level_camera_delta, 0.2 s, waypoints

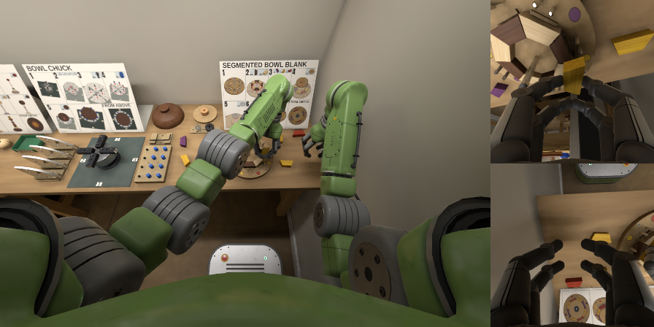R 263 577 383, 0 100 0, -100 0 0, 25, tips 18 -20 147, 18 21 146, -18 20 147, -18 -20 147. L 74 619 395, -13 91 -39, 94 -1 -35, 20, tips 18 18 146, 18 -18 146, -18 -6 142, -18 6 142. Base. Head 0 60. Camera 712, 0 87 49, 100 0 0

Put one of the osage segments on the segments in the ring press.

R500500500500500499499t500499500i500499501m500500500r500500499 L500504499500499500486t500483493i500523490m500510496r500490496 B500500501 E498499
